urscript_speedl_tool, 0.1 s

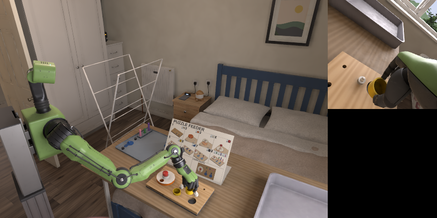R 120 897 889, -2 100 -2, 77 0 -64, 24, tips 15 20 124, 15 73 125, 7 45 63, -10 43 56. Base. Camera 995, -1 44 90, 100 2 0

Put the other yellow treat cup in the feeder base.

speedl(in_tool([-0.015, 0.066, 0.104, 0.01, -0.05, -0.08]), a=5)
rq_move(230)
set_thumb([0.000, 0.000, 0.000])
set_index([0.000, 0.000, 0.000])
set_middle([0.000, 0.000, 0.000])
set_ring([0.000, 0.000, 0.000])
set_base([0.000, 0.000, 0.00])
